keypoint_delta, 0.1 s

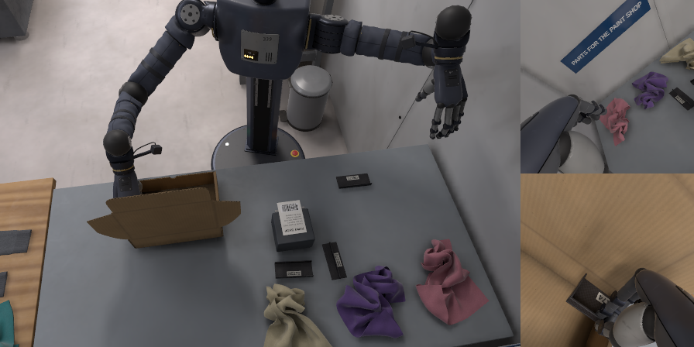R -342 1066 487, 0 100 1, 15 1 -99, 0, tips 15 37 125, 21 50 125, 4 50 124, -13 49 122, -27 49 109. L 442 744 596, 0 100 0, -14 0 99, 96, tips 15 12 123, 21 -106 124, 4 -106 125, -13 -107 122, -28 -104 102. Base. Camera 1196, 2 87 49, 100 -3 0

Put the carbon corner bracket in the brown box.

R529518492499500499499500499t501520492i499488496m500496498r500498499l500500500 L500500500
